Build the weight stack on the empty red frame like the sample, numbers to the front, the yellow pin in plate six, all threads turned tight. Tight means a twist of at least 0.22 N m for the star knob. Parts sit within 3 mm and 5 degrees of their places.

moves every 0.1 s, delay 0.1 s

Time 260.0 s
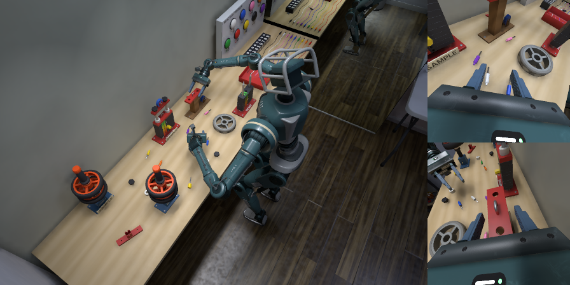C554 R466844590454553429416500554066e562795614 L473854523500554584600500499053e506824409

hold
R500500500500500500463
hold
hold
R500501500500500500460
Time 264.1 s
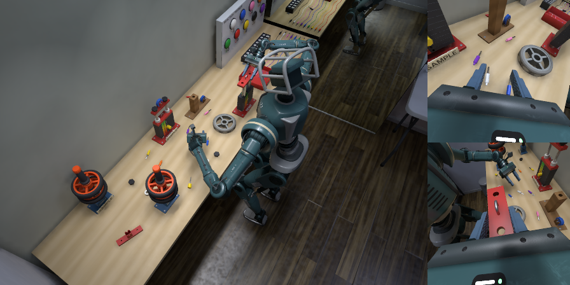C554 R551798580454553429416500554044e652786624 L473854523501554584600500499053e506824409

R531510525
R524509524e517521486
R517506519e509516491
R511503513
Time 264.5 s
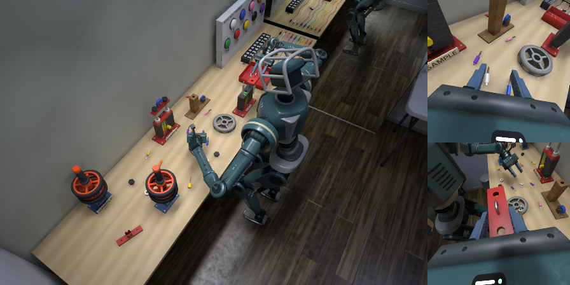C554 R564802590454553429416500554044e661796618 L473854523500554584600500499053e506824409

R506502507
hold
hold
hold
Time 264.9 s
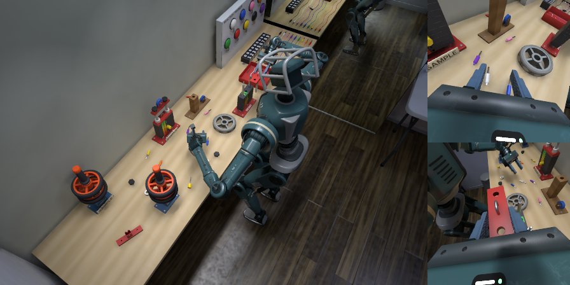C554 R566803592454553429416500554044e662797617 L473854523500554584600500499053e506824409

R496498503
R488499507499500501500
R480500510
R475501512499501501500
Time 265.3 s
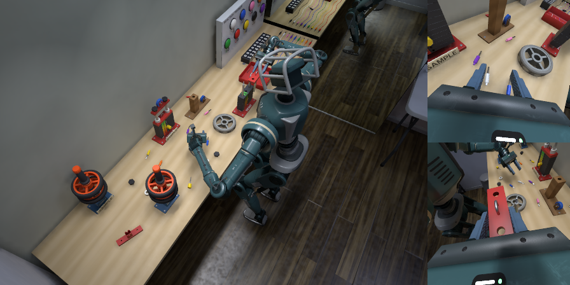C554 R562804594454552428416500554044e660795619 L473854523500554584600500499053e506824409

R475502512498501501500
R478504511
R485507508
R493511504
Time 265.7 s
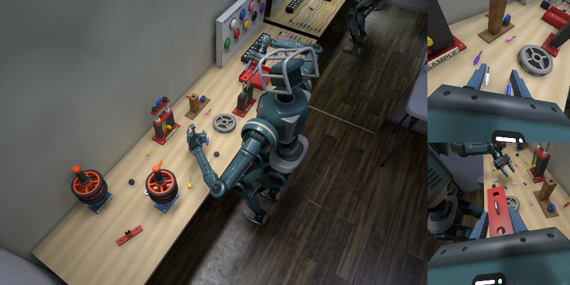C554 R552806599453551428416501555044e652787624 L473854523500554584600500499053e506824409

R499514500
R500515500
R501514500499500501500
R501513500
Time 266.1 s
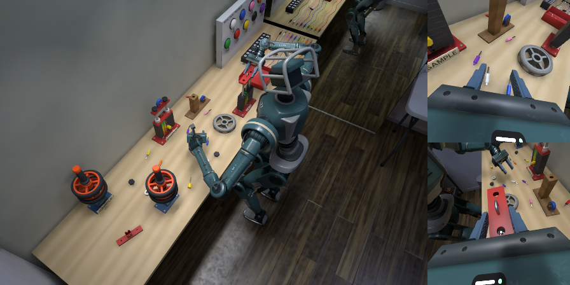C554 R551814600453551428417500555044e651787625 L473854523500554584600500499053e506824409

R501512500
R500512500
R499517500
R499527501
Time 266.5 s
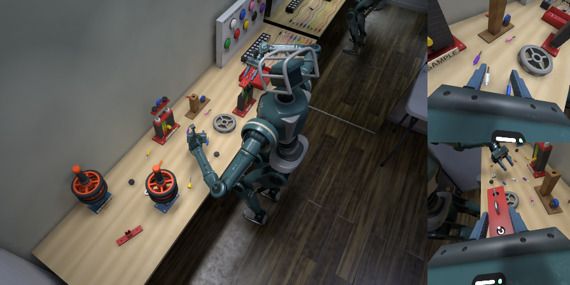C554 R551821599453551428416500555044e651787625 L473854523500554584600500499053e506824409

R500533501
R500534501
R500529501
R500519500
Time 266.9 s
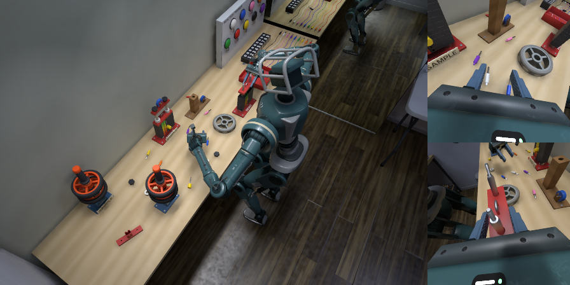C554 R551835599453551428416501555044e649787626 L473854523500554584600500499053e506824409

R500512500
R500508500
R500505500499500501500
hold
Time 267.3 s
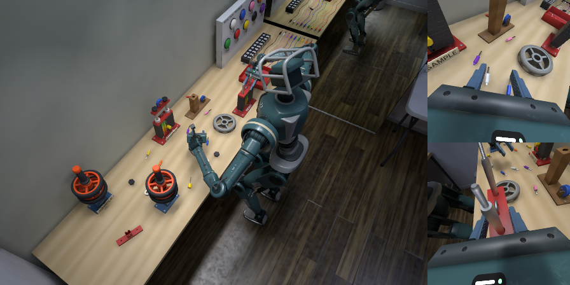C554 R551840599453551428416500555044e647787627 L473854523500554584600500499053e506824409

R500499500
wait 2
R500499500500500500518
R500499500500500500522
hold
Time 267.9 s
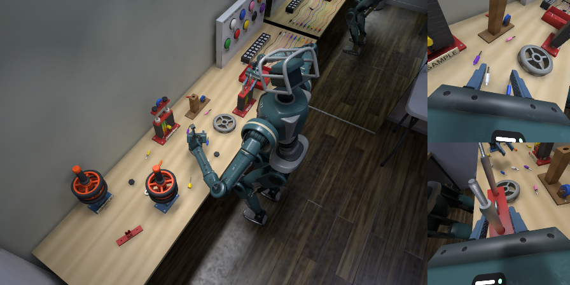C554 R551840599453551428416500555048e647787627 L473854523500554584600500499053e506824409

hold
hold
R501500501 L500500499
R504495505 L502501493
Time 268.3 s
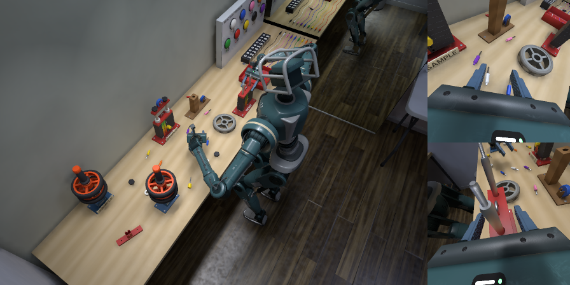C554 R551840599453551428416500555066e647787627 L473854523500554584600500499053e506824409

R507489511 L504502485
R510484515 L507503476499502500500
R512481518 L509504468498505500500
R514478523500502500500 L512506463496513500500
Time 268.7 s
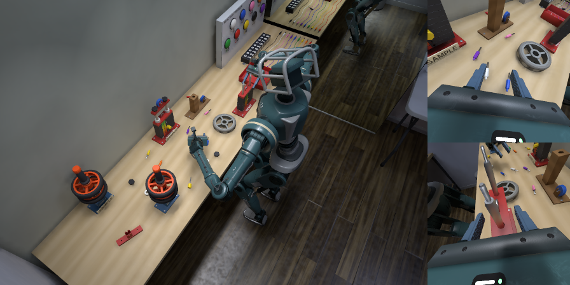C554 R555835605453551428416500555066e652789624 L476855514502555583600500497053e510815401

R515476528499504500500 L513507461495520501500
R515473536498506501500 L513506461494523502500
R513471542499507501494 L513505463494523502500
R508473547499508501500 L512505467494520502500
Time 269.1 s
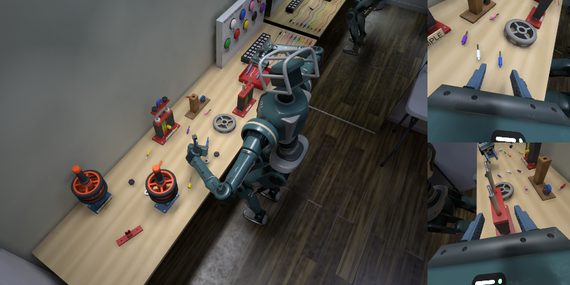C554 R561823619447549431421500561066e656790622 L481858498524562575595501469053e511806397

R503476550498508501491 L510504471495517502500
R498481552498508501500 L507503477497512501500
R494486552499508501500 L504502484498508501500
R493492547500507501500 L502502492
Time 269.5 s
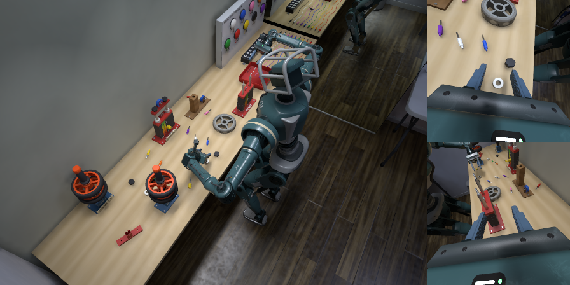C554 R562814641438547437429501570056e649786626 L486860486538567564586500448053e511802396

R494497539500506500500
R495500529500504500500 L500500499
R497502519500502500500
R499502509
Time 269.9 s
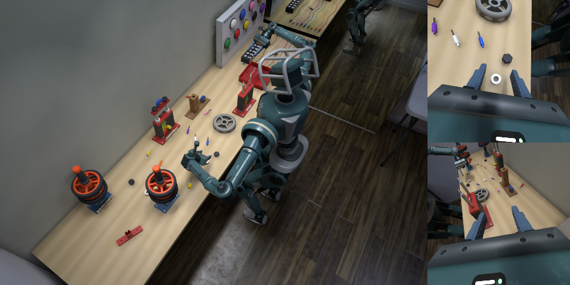C554 R560812656434547441434501575056e642784629 L486860485539568563585501447053e511802396

R499502502500501500500
hold
R500500500
hold
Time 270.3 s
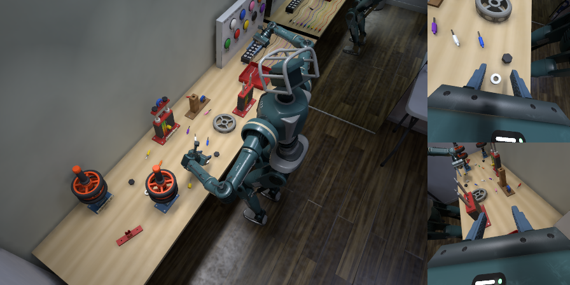C554 R559813658433546442435501576056e641784629 L486860485539568563585501447053e511802396

hold
L500508500
L501516500
L501523500
L501527499
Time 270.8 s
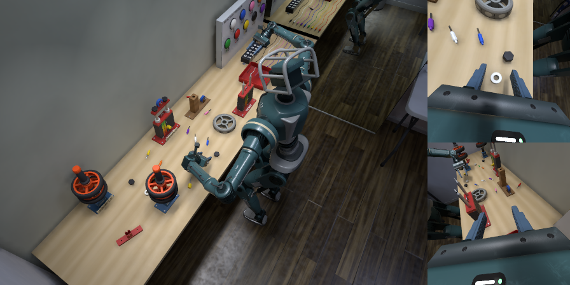C554 R559813658433546442435501576056e641784629 L486865485539568563585501447053e511803396

L500526499
L500522500
L500516501
L500511500
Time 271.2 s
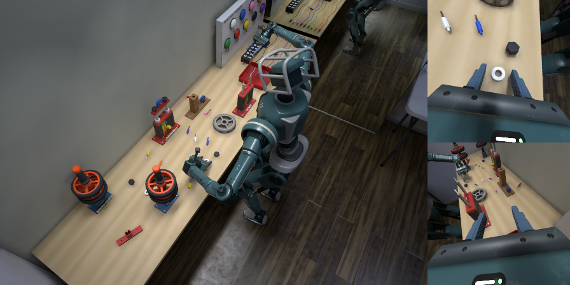C554 R559813658433546442435501576056e641784629 L486875485539567563585500447053e513812398

L500506500
L500502500
hold
hold
L500500500499500500464
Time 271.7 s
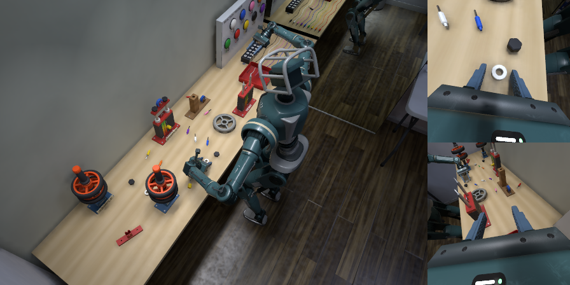C554 R559813658433546442435501576056e641784629 L486877485539568562585501447053e513815399

hold
L500500500500500500500
L500500500500500500460
hold
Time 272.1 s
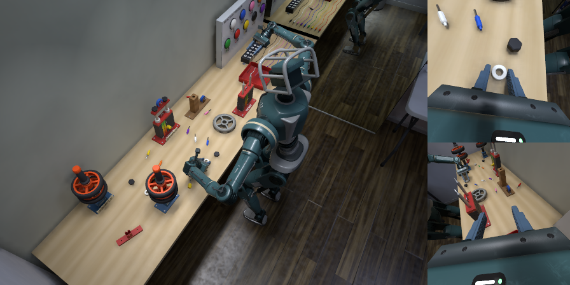C554 R559813658433546442435501576056e641784629 L486877485539568562585500447030e513815399

hold
hold
L500499500
L500493500
L500485500
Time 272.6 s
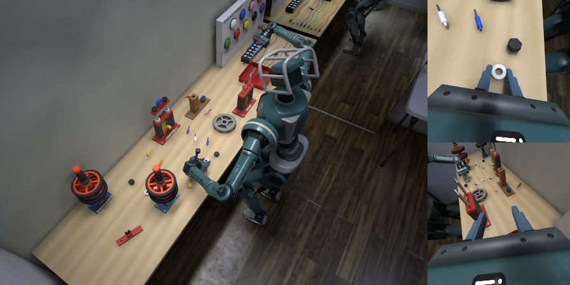C554 R559813658433546442435501576056e641784629 L486877485539568562585500447029e513815399

L502477502500501500500
L505473506500502500500
L511469516501503500500
L518468525500504499500
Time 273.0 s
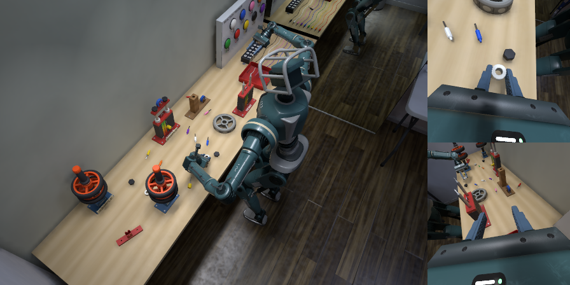C554 R559813658433546442435501576056e641784629 L488867487540568561584500445029e511808397

L523467534500506500500
L526467539500507500500
L527468541500507500500
L528469542500507500500
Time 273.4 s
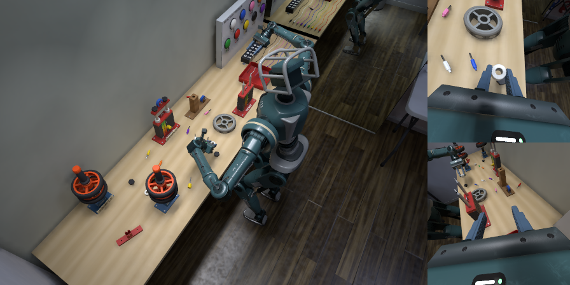C554 R559813658433546442435501576056e641784629 L500850505546568557577500437029e505816405

L528471542501507500500
L527471543501507500500
L527472543500507500500
L528472543500508500500
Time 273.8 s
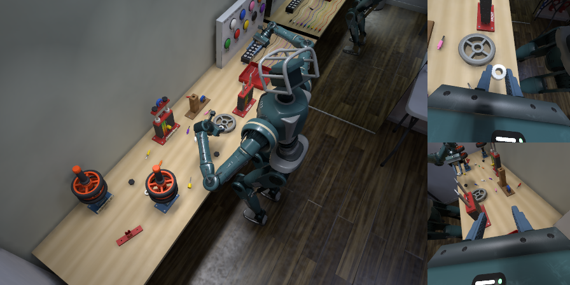C554 R559813658433546442435501576056e641784629 L510839522552568552571500429029e497826421

L529472543500508500500
L529472544500507500500
L529473544501507500500
L529474543501507500500e494494567
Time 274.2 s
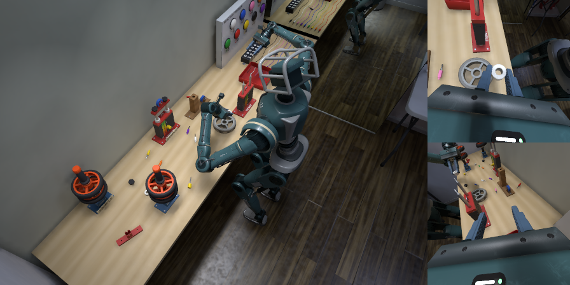C554 R559813658433546442435501576056e641784629 L523827541557568545562500421029e487829450

L529474544501507500500
L529473544500507500500
L528474542500506500500
L525477537501505499500
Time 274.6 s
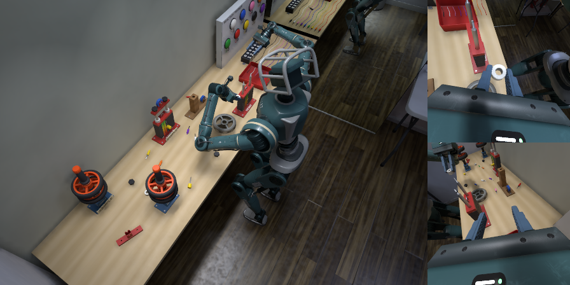C554 R559813658433546442435501576056e641784629 L537814563562569537552500414029e486821485

L522480532501504499500
L517485526501503500500
L512489519501502500500
L508492512
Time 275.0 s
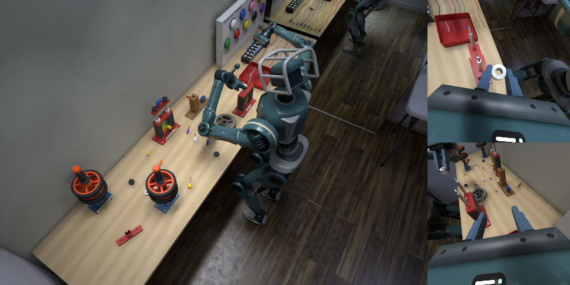C554 R559813658433546442435501576056e641784629 L544808574564568535547500412029e489815497

L504496506
L501499502500500500500
hold
hold
L500500501
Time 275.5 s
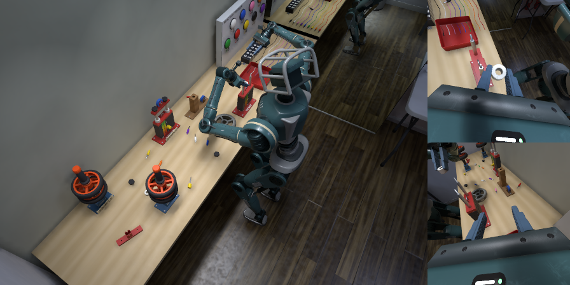C554 R559813658433546442435501576056e641784629 L546806577565568534547500412029e490813501

L499501509
L499501518
L499502523501500500500
L498505525
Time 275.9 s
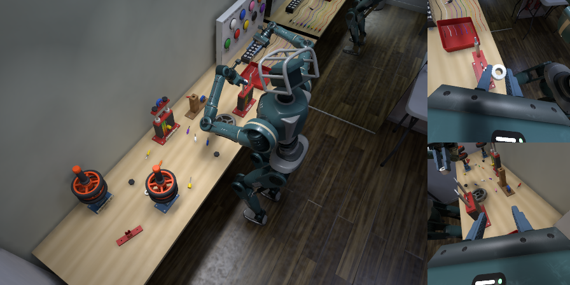C554 R559813658433546442435501576056e641784629 L545807583565568534547500412029e493812505

L498511518501500500500
L499516510
L500517503
L500515500500500499500
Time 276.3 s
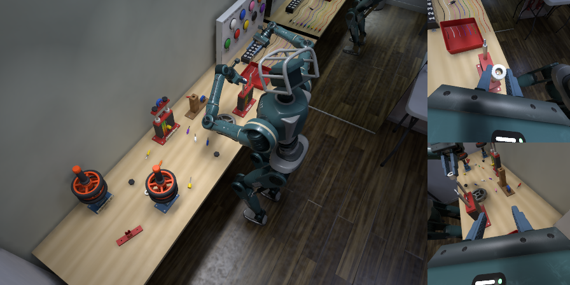C554 R559813658433546442435501576056e641784629 L545813589565568535547501412029e495814507

L500515500
L499515500
L500520500
L500526500
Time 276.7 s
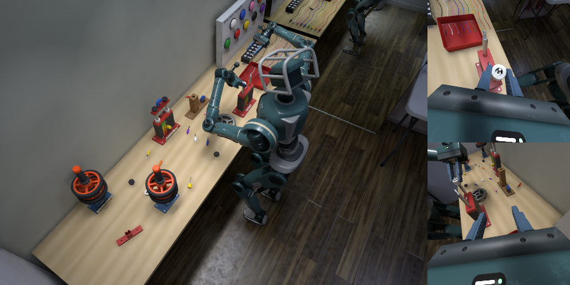C554 R559813658433546442435501576056e641784629 L545820589565567535547501412029e495818505

L500530500
L500531500
L500523500
L499516500
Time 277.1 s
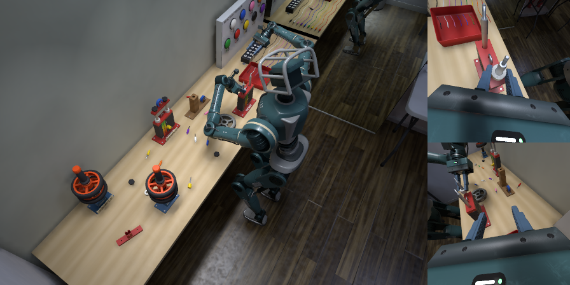C554 R559813658433546442435501576056e641784629 L545833588565567535547501411029e497825502

L500511500
L500509500
hold
hold
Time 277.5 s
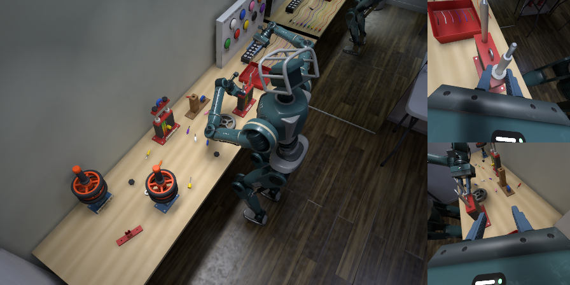C554 R559813658433546442435501576056e641784629 L545836588565567535547501412029e497827501

hold
L500500500500500500521
L500499500500500500525
hold
hold
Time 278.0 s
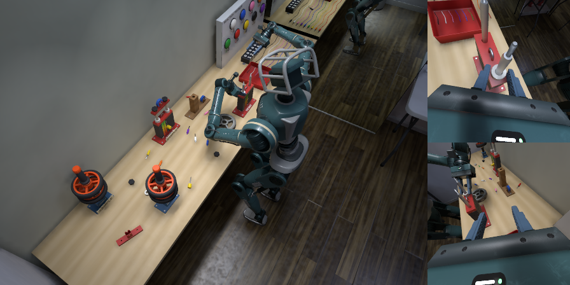C554 R559813658433546442435501576056e641784629 L545836588565567535547501412045e497827501

L500500500
L499499499
L494494497
L489488495
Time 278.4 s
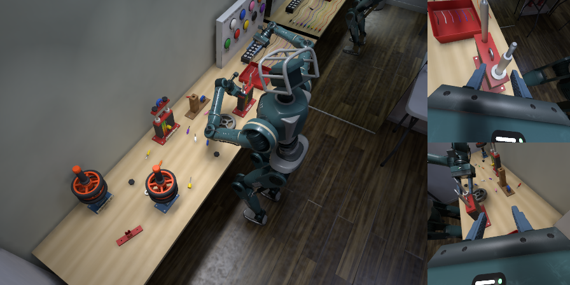C554 R559813658433546442435501576056e641784629 L545836588565567535547501412054e497827500

L485483492
L482480489
L480476481
L479474472
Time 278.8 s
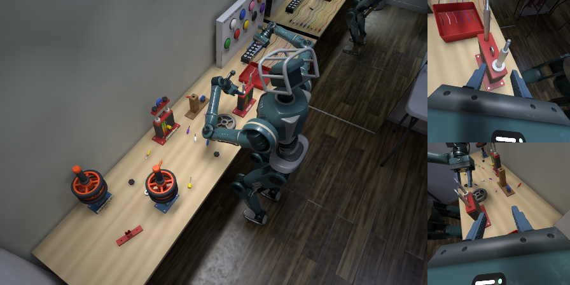C554 R559813658433546442435501576056e641784629 L537828584565567535547501412054e492823497

L477472465
L476471461
L475471459
L475472459500500500500
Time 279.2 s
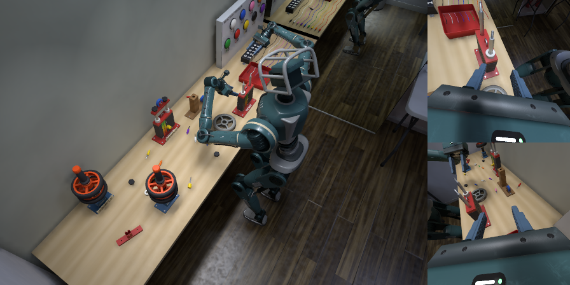C554 R559813658433546442435501576056e641784629 L527815568565567535547501412054e485819485

L474473459500498500500
L474473459499495500500
L473473459499491501500
L473474459500488501500e490486457
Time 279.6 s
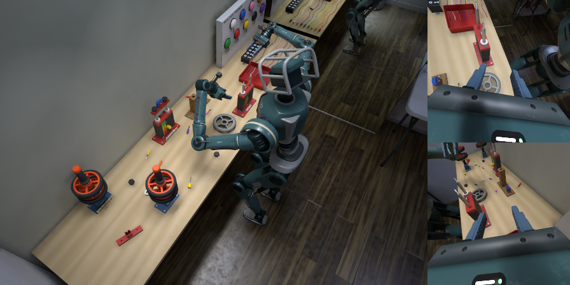C554 R559813658433546442435501576056e641784629 L516803549563568539552501415054e479814470

L473475459500487500500e491479449
L473475459499486500500e494477447
L473476458500485499500
L474477457501485499500
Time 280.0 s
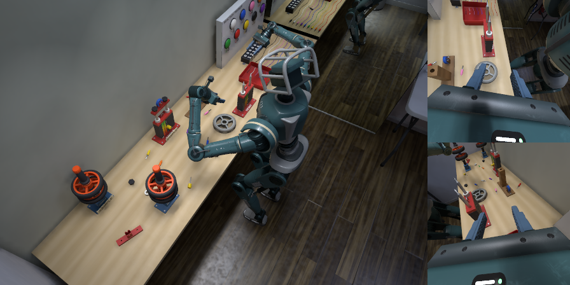C554 R559813658433546442435501576056e641784629 L504791531552568551569501428054e477806447

L476479456501485499500
L478480454501486499500e515485448
L482482453501487498500e523481441
L484484452502487498500
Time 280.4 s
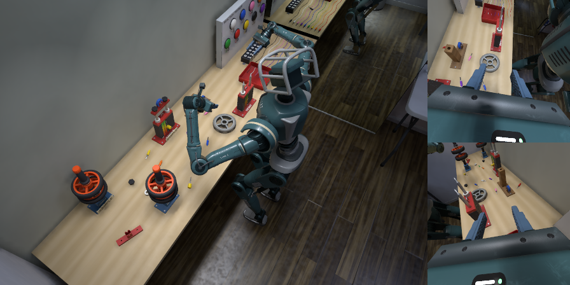C554 R559813658433546442435501576056e641784629 L495783513542566562582501443054e482802430

L489489456502489499500
L493492462501491499500
L497495473501494499500
L499497483501497499500e538463467
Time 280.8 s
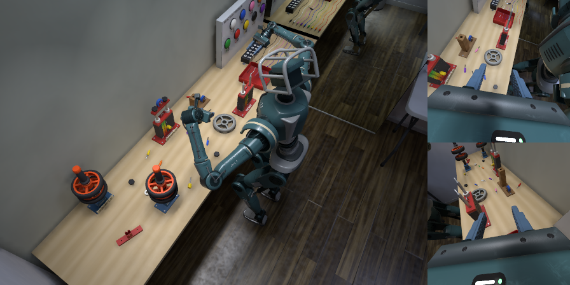C554 R559813658433546442435501576056e641784629 L490777492531563571591501460054e501790401

L499499492500498500500e525472481
L499500497
hold
hold
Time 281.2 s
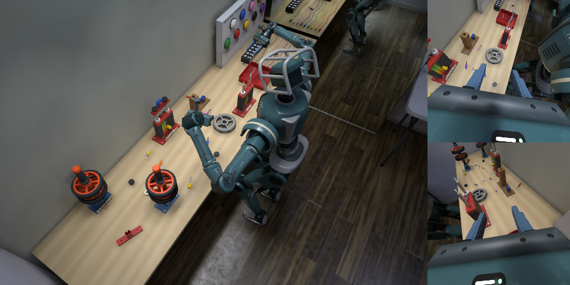C554 R559813658433546442435501576056e641784629 L489777489529563572592501462054e509782396

hold
B500501500
B500504500
B501507500
B502510500
